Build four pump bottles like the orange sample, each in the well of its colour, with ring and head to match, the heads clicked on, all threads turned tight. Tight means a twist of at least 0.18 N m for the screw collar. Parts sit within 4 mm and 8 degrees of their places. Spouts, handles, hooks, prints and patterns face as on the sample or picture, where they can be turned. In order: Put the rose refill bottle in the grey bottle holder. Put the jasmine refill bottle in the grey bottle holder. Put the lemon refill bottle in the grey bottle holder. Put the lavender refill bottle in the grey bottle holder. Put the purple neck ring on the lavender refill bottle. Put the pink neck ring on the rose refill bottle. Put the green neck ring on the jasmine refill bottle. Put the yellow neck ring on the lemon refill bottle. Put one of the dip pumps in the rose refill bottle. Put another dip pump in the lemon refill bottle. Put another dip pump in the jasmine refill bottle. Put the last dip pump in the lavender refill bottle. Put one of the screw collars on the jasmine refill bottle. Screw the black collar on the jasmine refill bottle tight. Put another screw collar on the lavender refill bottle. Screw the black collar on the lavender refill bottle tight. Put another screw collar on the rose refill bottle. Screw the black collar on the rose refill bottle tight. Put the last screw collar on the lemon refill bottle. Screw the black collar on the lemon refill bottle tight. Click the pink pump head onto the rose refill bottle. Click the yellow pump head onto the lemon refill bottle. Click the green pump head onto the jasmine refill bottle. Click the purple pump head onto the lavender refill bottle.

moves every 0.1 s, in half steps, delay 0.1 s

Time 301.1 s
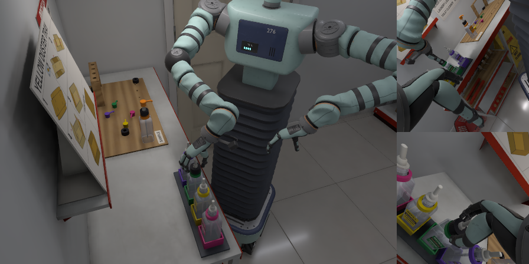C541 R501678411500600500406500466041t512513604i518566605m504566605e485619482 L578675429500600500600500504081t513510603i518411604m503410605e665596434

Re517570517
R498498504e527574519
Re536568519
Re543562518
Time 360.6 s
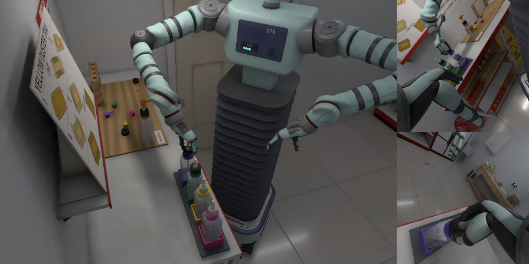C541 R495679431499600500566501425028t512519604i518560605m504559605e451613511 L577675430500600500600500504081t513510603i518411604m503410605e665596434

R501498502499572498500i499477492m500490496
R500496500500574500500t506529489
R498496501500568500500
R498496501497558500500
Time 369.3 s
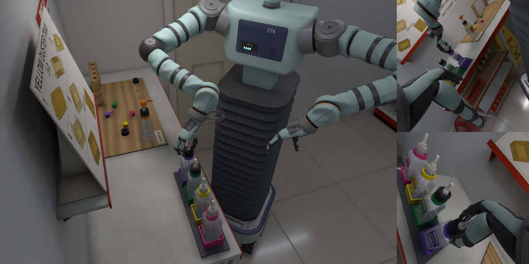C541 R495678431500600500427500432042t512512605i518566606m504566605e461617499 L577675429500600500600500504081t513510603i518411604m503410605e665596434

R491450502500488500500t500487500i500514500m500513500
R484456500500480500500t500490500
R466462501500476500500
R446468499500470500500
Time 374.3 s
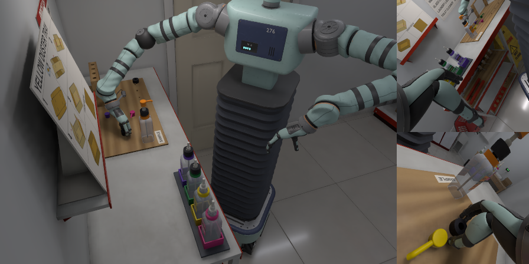C541 R422714499500600500561500421044t513509605i518569606m504564605e446632562 L577675430500600500600500504081t513510603i518411604m503410605e665596434

Rt500504500i500495500m500495500
Rt500504500i500495500m500495500
Rt500505500i500494500m500495500
Rt500505500i500494500m500495500
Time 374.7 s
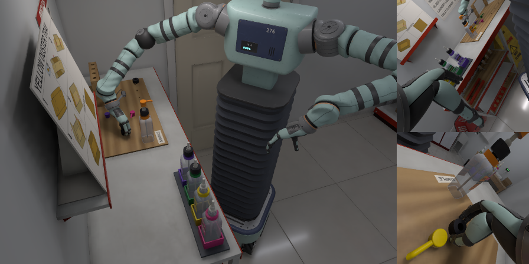C541 R422714499500600500561500421034t513514605i518563606m504558606e446632562 L577675430500600500600500504081t513510603i518411604m503410605e665596434

Rt500500499i500494500m500499500
Ri500494500
Rt500503499i500498499m500498499
Rt500511499i499496499m500496499
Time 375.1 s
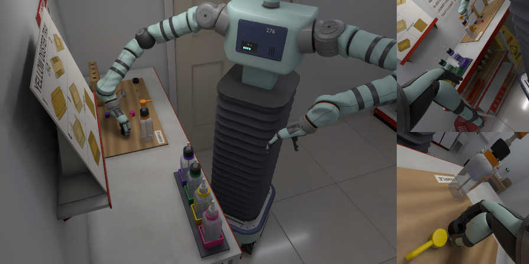C541 R422714499500600500561500421031t513513604i518557606m504557606e446632562 L577675430500600500600500504081t513510603i518411604m503410605e665596434

Rt501517497i499493497m500494498
Rt501515498i499493498m500495498
Rt501513498i500492498
R503494500t501513498
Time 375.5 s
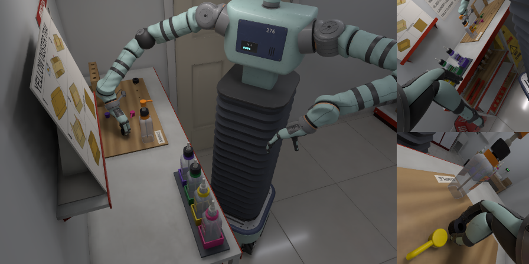C541 R422714499500600500561500421028t513516604i517557605m504556605e446632562 L577675430500600500600500504081t513510603i518411604m503410605e665596434

R503482500
R505466496500498500500t501514497m500495498
R510452481500496500500i499491498
R517444461500496500500t501515497
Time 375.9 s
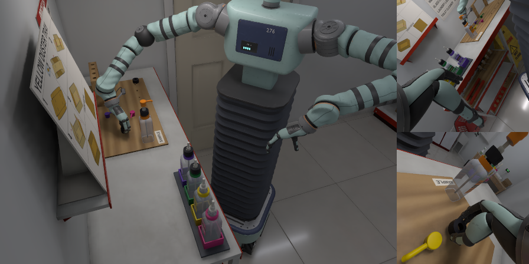C541 R423710498500600500562500422028t513516604i518557605m504556605e445630563 L577675430500600500600500504081t513510603i518411604m503410605e665596434

R526440445500496500500m500494498e487468479
R534438433500496500500e486468469
R542438429500496500500t501515497i500490497
R546440428499496498500t501516497
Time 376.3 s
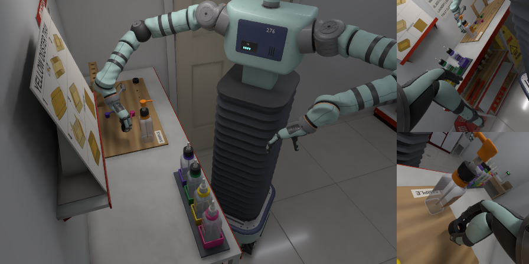C541 R428697484500600500565500424028t513516604i517557605m503556605e442623559 L577675430500600500600500504081t513510603i518411604m503410605e664596434

R550442430499496498500
R553444433
R557444434500496500500
R560444435
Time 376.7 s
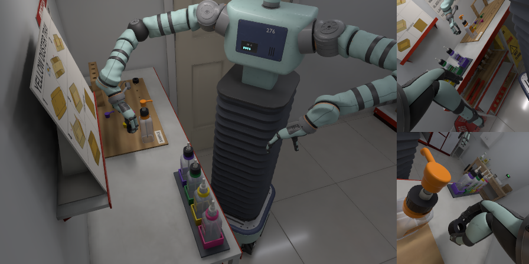C541 R439685468500600500566500425028t513516604i518557605m503555605e441619552 L577675430500600500600500503081t513510603i518411604m503410605e665596434

R562446440497498500500
R568448444497496500500
R572448445500496500500e503482452
R576450450500496500500e505480451
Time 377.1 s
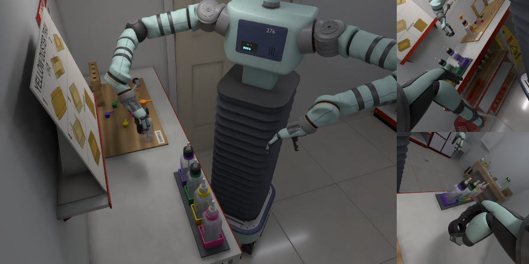C541 R454673454500600500569500427028t513516604i518557605m503555605e441616542 L577675430500600500600500504081t513510603i518411604m503410605e665596434

R577452454e506482452
R581452459499496498500e509486452
R585454463e510484451
R586456465499496498500
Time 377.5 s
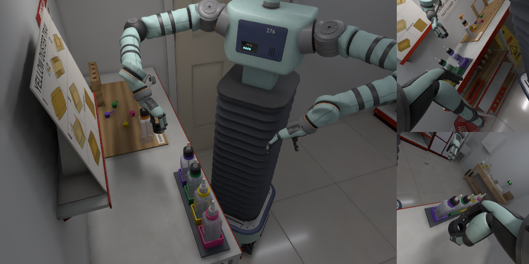C541 R471663444500600500571500429028t513516604i518557605m503555605e442612532 L577675429500600500600500504081t513510603i518411604m503410605e665596434

R586464470500494500500
R580470476
R562484486499496498500
R539494493499494498500
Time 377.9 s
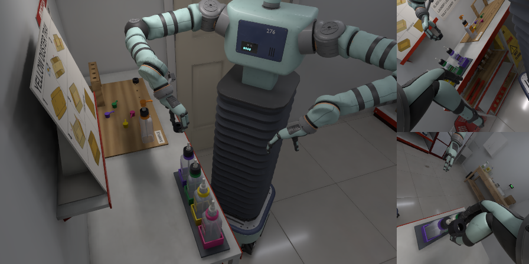C541 R489656437500600500573500431028t513516604i518557605m503555605e445608520 L577675429500600500600500504081t513510603i518411604m503410605e665596434

R518498500
hold
R500498503
hold
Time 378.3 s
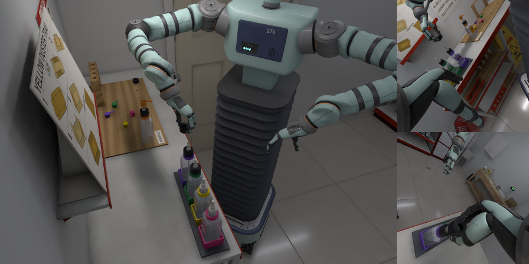C541 R493656436500600500574500433028t513516604i518557605m503555605e446608518 L577675429500600500600500504081t513510603i518411604m503410605e665596434

hold
hold
R500498503
R498498504
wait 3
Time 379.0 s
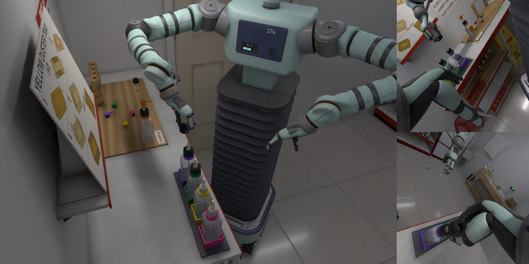C541 R492656436500600500574500433028t513516604i518557605m503555605e446609518 L577675429500600500600500504081t513510603i518411604m503410605e665596434

B502502500
B508508500
B516517500
B523526500
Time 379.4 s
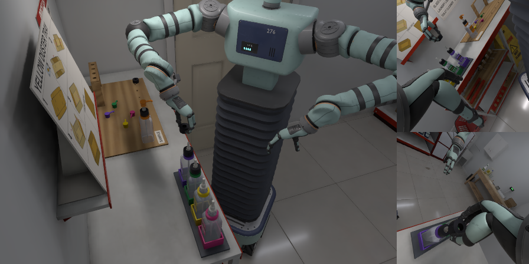C541 R493656435500600499574499433028t513516604i518557605m503555605e447609516 L578674428500600499600500504081t513510603i518411604m503410605e665597432

B530534501
B536539501
B540543500
B542546500
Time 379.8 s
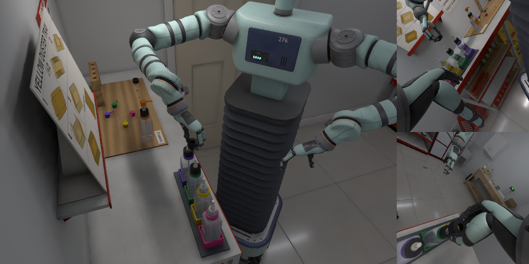C541 R501656413500600500574500433028t513516604i518557605m503555605e454609497 L586675406500600500600500504081t513510603i518411604m503410605e672596414

B543547501
B541545501
B538541500
B534536500
